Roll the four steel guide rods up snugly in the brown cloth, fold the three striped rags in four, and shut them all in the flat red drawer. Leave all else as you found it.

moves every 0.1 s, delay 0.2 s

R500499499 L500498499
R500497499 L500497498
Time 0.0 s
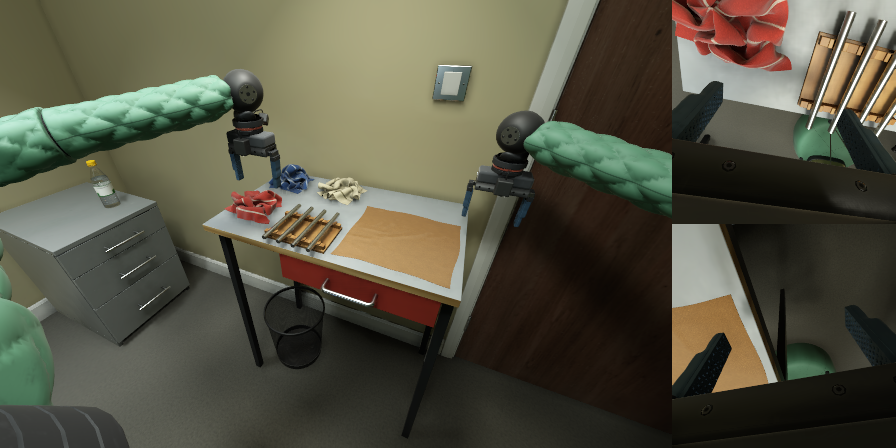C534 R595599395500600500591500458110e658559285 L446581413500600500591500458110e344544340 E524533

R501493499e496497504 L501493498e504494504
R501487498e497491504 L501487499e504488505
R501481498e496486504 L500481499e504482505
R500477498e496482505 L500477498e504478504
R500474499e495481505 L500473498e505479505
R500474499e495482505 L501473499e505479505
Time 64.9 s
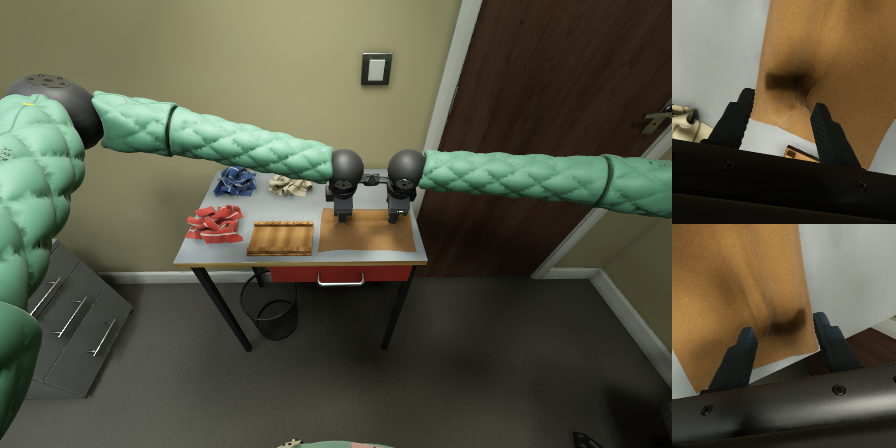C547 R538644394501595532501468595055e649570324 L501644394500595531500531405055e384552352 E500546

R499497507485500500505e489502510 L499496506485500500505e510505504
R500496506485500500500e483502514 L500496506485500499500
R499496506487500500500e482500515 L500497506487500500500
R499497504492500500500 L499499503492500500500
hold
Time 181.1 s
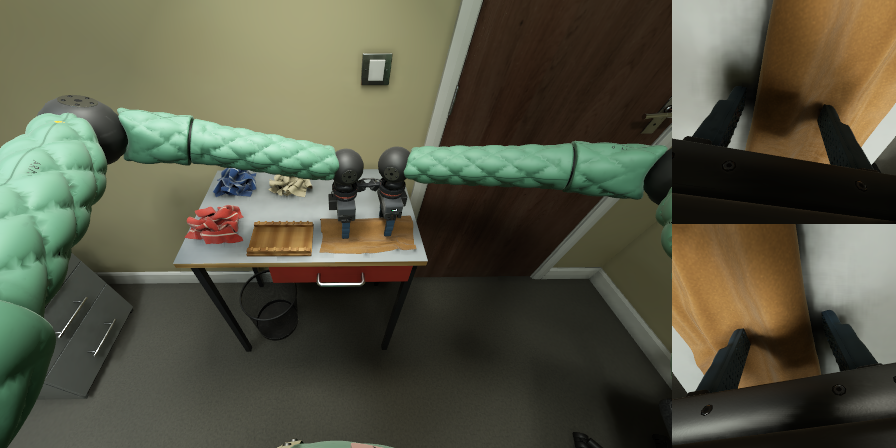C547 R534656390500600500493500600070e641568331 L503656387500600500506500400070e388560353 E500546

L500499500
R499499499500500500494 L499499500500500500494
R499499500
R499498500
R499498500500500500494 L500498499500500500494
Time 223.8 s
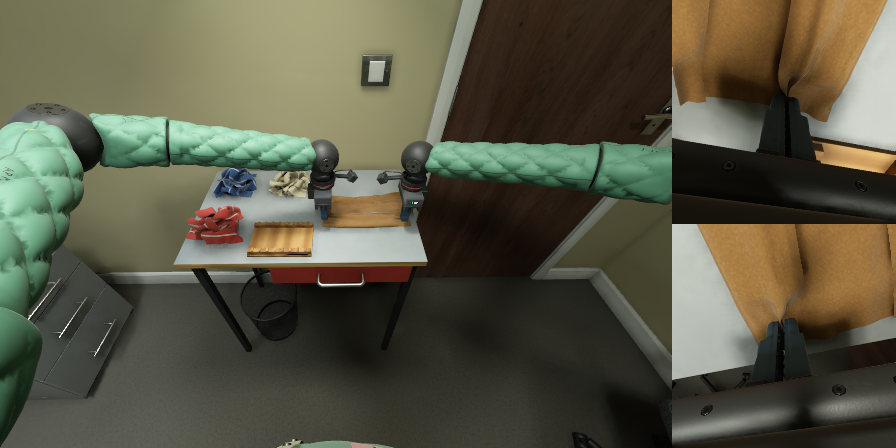C547 R550656397500600500500500600004e649567325 L488657399500600500499500400002e379561349 E500546

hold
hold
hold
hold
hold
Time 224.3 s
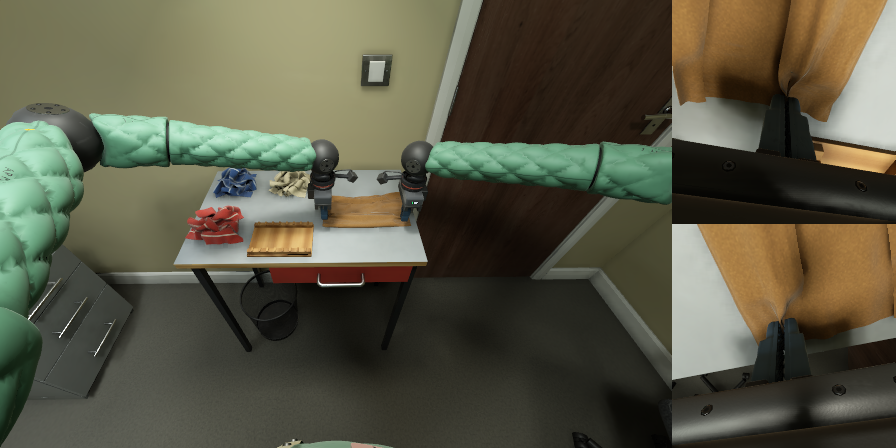C547 R550656397500600500500500600004e649567325 L488657399500600500499500400002e379561349 E500546

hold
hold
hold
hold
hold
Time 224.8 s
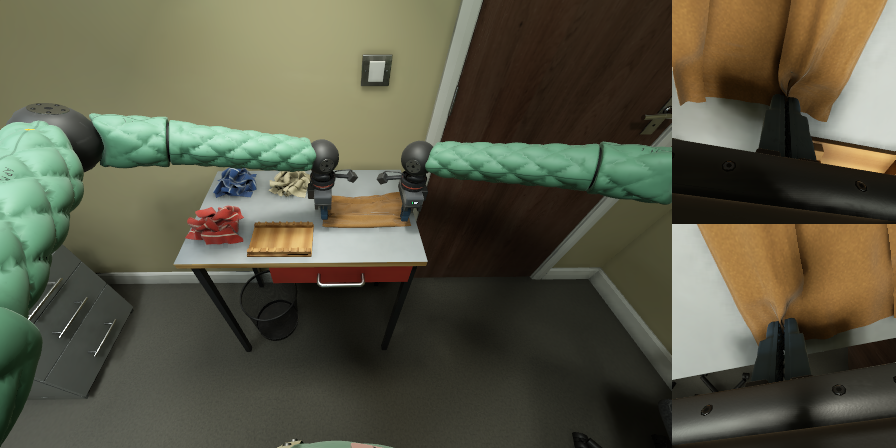C547 R550656397500600500500500600004e649567325 L488657399500600500499500400002e379561349 E500546

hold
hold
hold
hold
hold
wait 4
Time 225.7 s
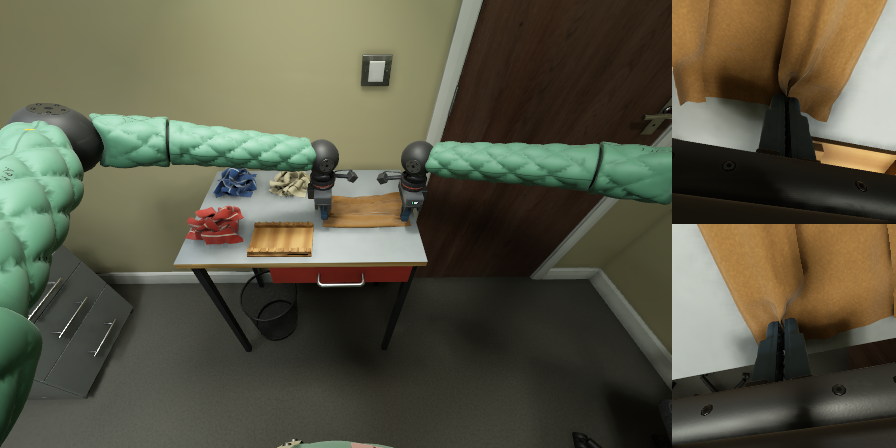C547 R550656397500600500500500600004e649567325 L488657399500600500499500400002e379561349 E500546

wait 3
L499499500
hold
hold
L499499499
hold
R499498499
R499494499 L499494497
R499489498 L499489495
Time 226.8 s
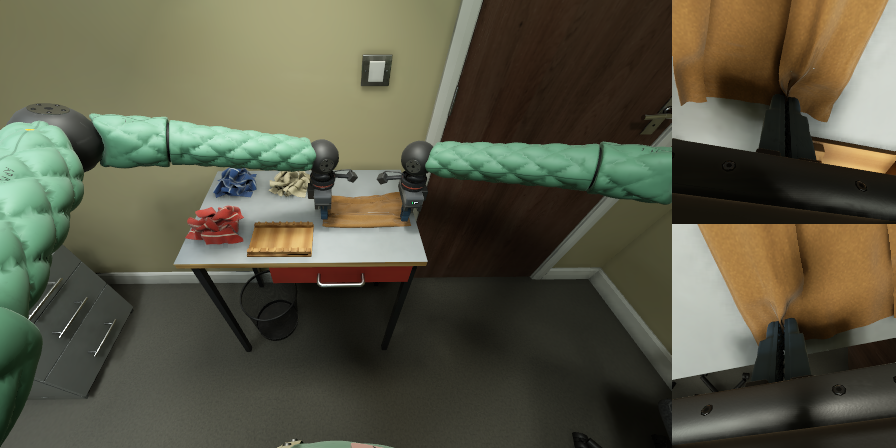C547 R550656397500600500500500600004e649567325 L488657399500600500499500400002e379561349 E500546

R499486497500500500495e498495503 L499485494500499500500e501495500
R499486495501500500500 L499486492e502494501
R499487492504500500500 L499488489504500500500
R499489490508500500500 L498490486508500500500
R499491487509500500500 L498491484509500500500
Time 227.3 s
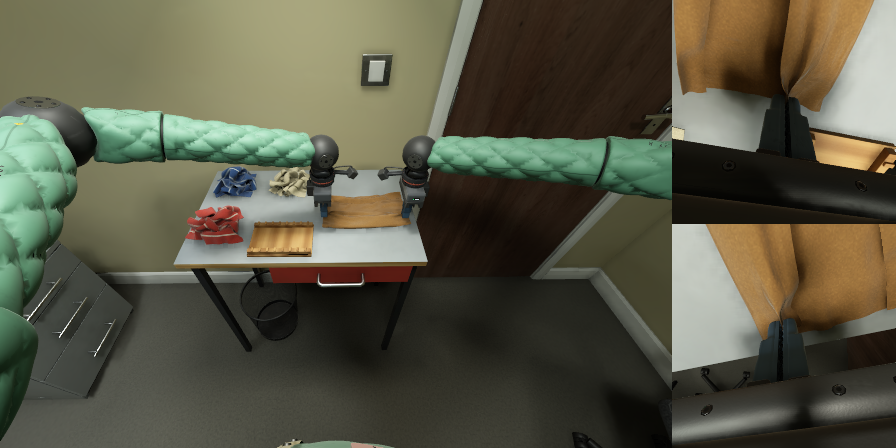C547 R550652395500600501500499600002e650563323 L488652396500600501500501400002e376558348 E500546

R500491488509500500500 L499491486508500500500
R499494493 L500495491505500500500
L499498496
R499499500500500500500
hold
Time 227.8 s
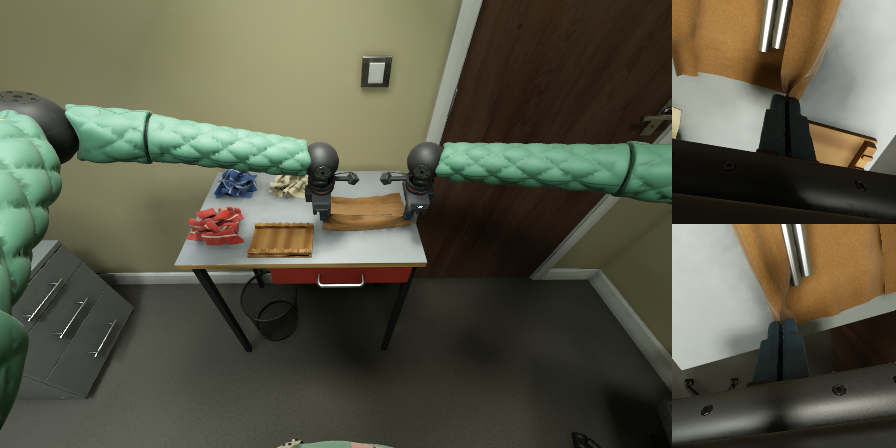C547 R550649391500599514500486599002e654563320 L488649391500599514500514401002e373556347 E500546

hold
hold
hold
hold
hold
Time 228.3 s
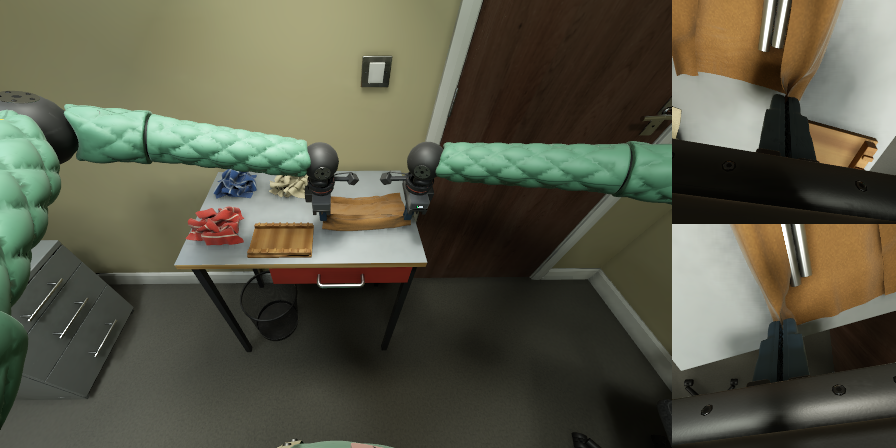C547 R550649391500599514500486599002e655563319 L488649391500599513500513401002e373556346 E500546

hold
hold
L499498498
hold
hold
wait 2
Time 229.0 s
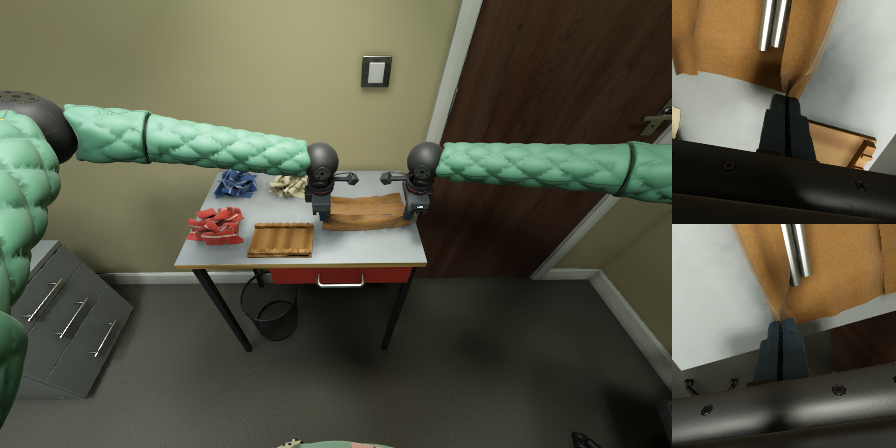C547 R550649391500599514500486599002e655563319 L487649391500599513500513401002e373556346 E500546

hold
hold
hold
hold
hold
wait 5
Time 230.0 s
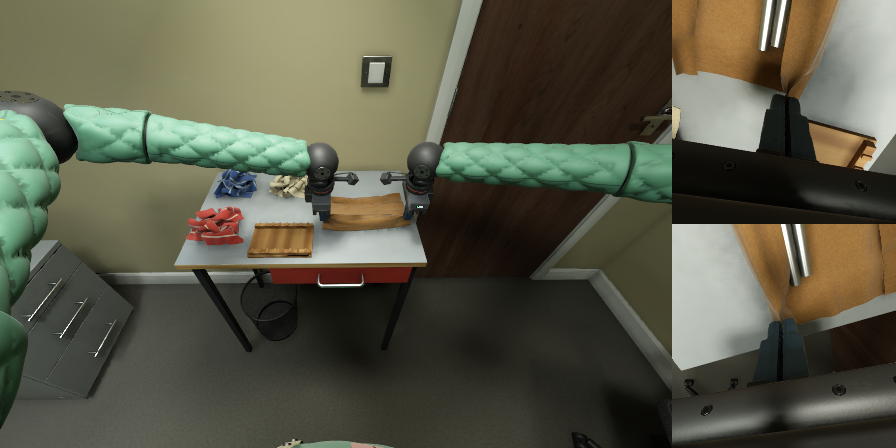C547 R550649391500599514500486599002e655563319 L487649391500599513500513401002e373556346 E500546

hold
hold
hold
hold
hold
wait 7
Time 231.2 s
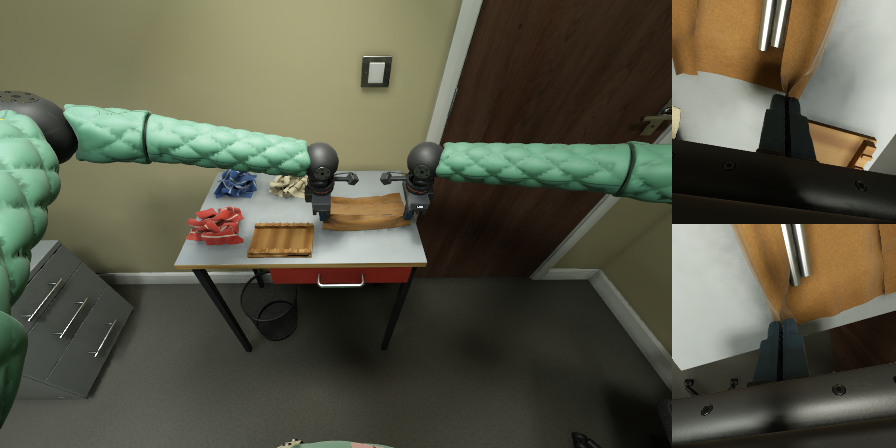C547 R550649391500599514500486599002e655563319 L487649391500599513500513401002e373556346 E500546

hold
hold
hold
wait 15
R500500494505500500500e503509497 L499500493506500500500
R500502489510500500500e506510493 L499502487511500500500
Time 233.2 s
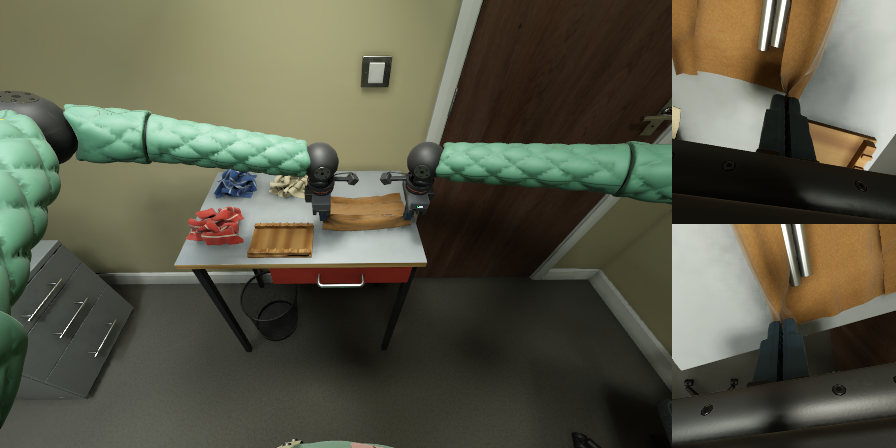C547 R550649391500599514500486599002e655563319 L487649391500599513500513401002e373556346 E500546

R500503486512500500500 L499503484512501500500
R500501487512500500500 L499501485512501499500
R499506488511500500500 L499506487510500500500
R499508490509500500500 L499508489509500500500
R499509491508500500500 L499509490509500500500
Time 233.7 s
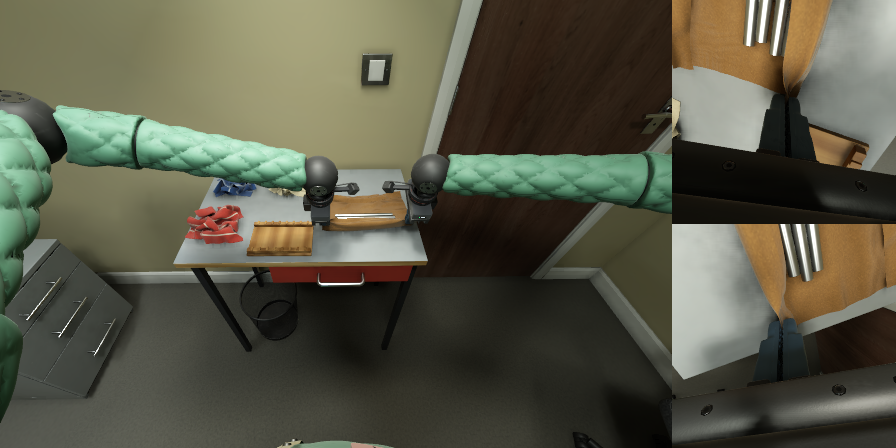C547 R551649386500595531500469595002e660565313 L487649384501595531500531405002e370556345 E500546

R499507492508500500500 L499508490508500500500
R499504494 L499504493505500500500
R499500497502500500500
hold
hold
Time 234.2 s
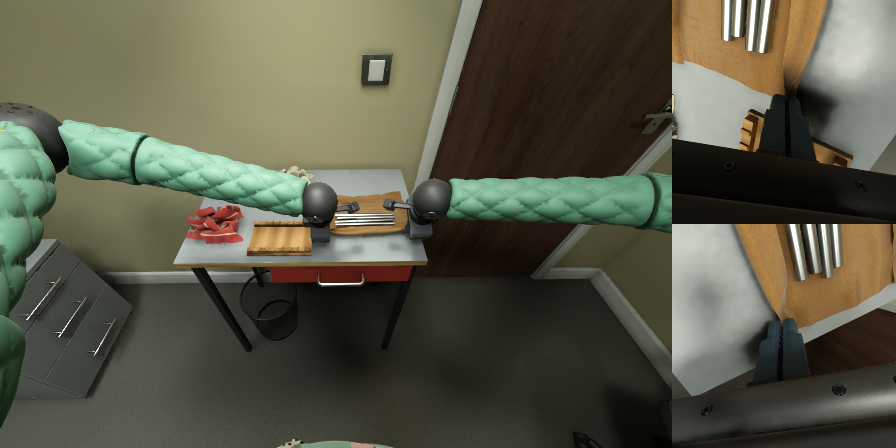C547 R550653383500591542501458591002e662568311 L487653380500590543499543410002e369559345 E500546

hold
hold
R499499500
L499499500
hold
hold
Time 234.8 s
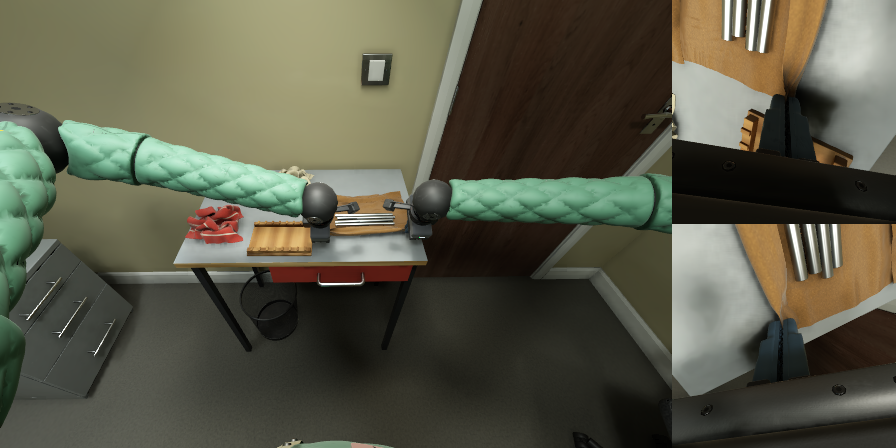C547 R550653383500591543501457591002e662569311 L487653381500590543499543410002e369559345 E500546

hold
R499499498500500499514
R499499497499500499515
R499493496497500499500
R500486496496500500500
R499482496495500500500
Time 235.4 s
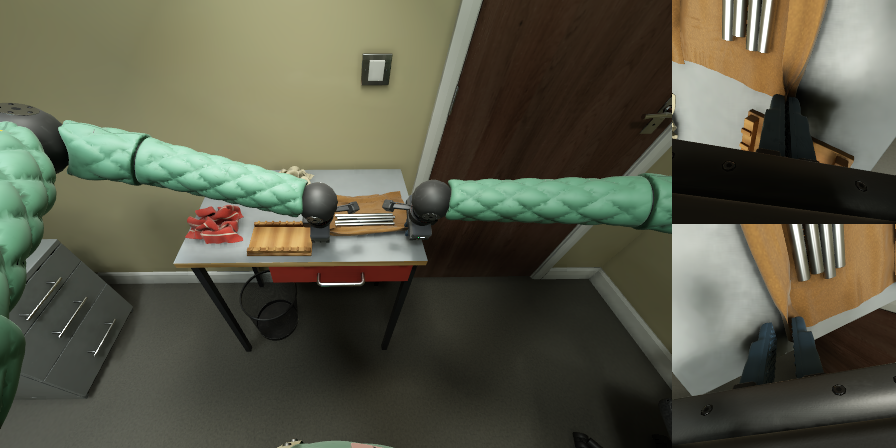C547 R550653382501591541500459591017e661568311 L487653381500590543499543410002e369559345 E500546

R497484497494500500500
R484490507491500500500e481492523
R471497518489500500500
R464501524488499499500
R464500525488499499500
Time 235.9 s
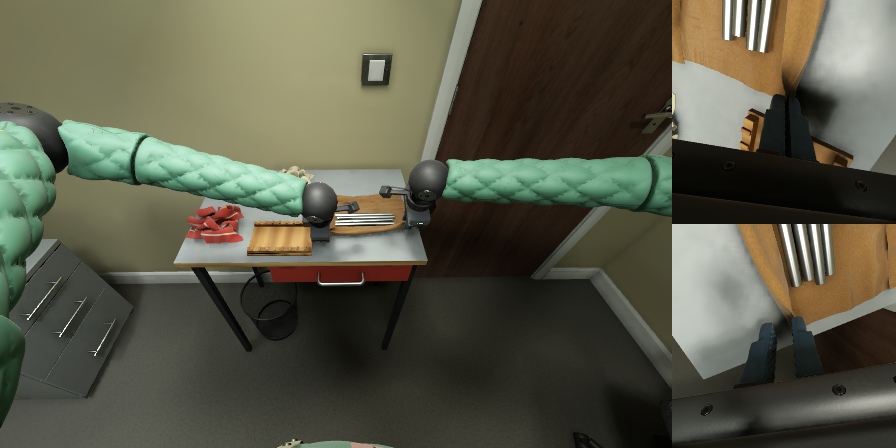C547 R544647385500596527500473596017e655563319 L487653381500590543499543410002e369559345 E500546

R463499524489499500500
R464499523489500500500
R465500522489500500500e456505532
R467499521490499500500e455505530
R479498513494500500500e470504519
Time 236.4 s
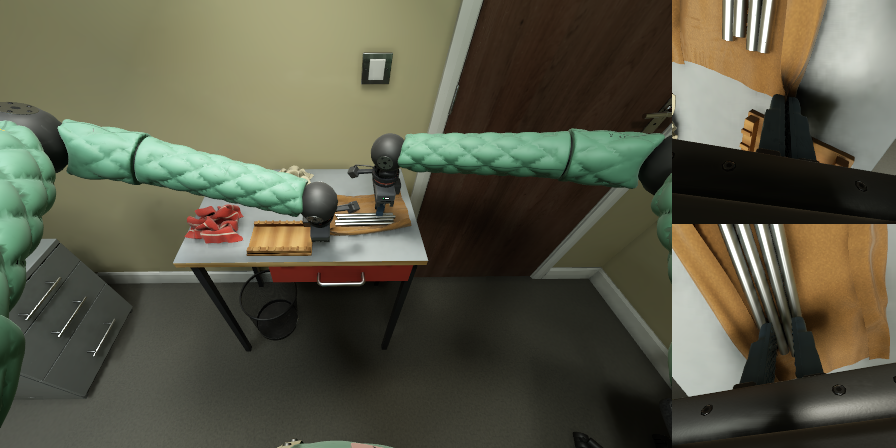C547 R526648398500600506499494600017e634565337 L487653380500590543499543410002e370559345 E500546

R492498504498500500500e486506508
Re494505503
hold
hold
hold
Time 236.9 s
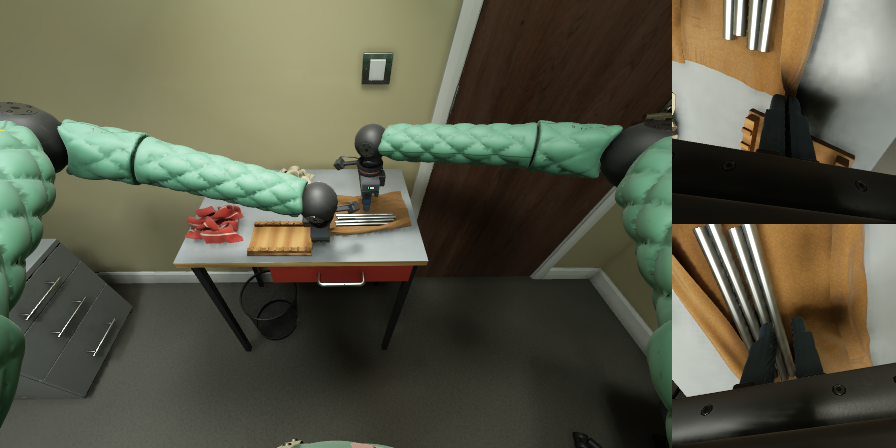C547 R520648402501600500498500600017e628565341 L487653380500590543499543410002e370559344 E500546

R501500500
L500499499
R501499499
hold
hold
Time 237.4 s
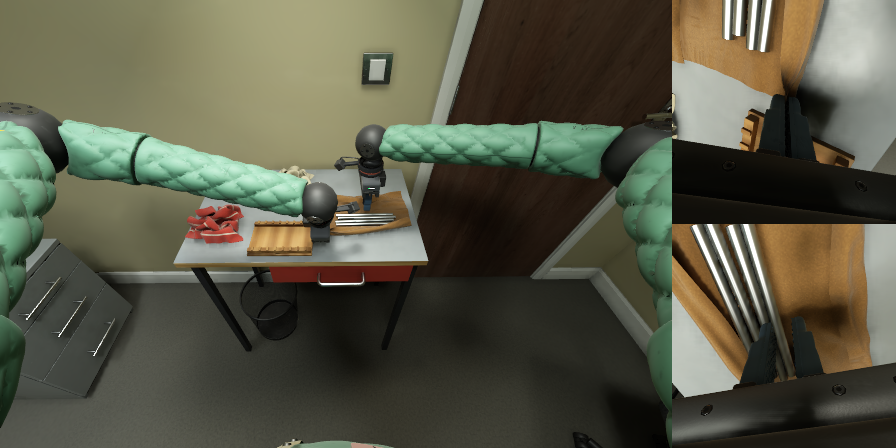C547 R521648402501600500498500600017e628565341 L487653380500590543500543410002e370559344 E500546

hold
R498503499
R497507499
R496509498
R496508498
R497505499
hold
